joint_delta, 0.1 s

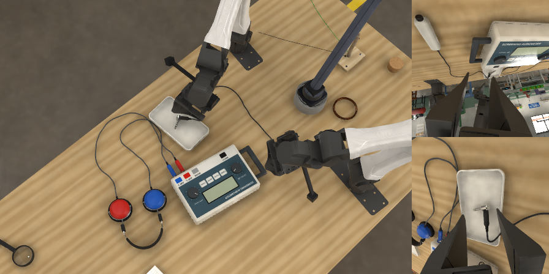R joints 33 -4 125 41 103 -80, 363 -201 74, 38 -2 -92, -87 -35 -35, 53. L joints 31 -28 132 43 64 -61, 268 130 121, 20 -63 -75, 95 -5 30, 38. Camera 732 447 1590, -23 -31 -92, -81 59 0

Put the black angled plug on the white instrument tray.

R523444472588509521500 L500500500500500500499
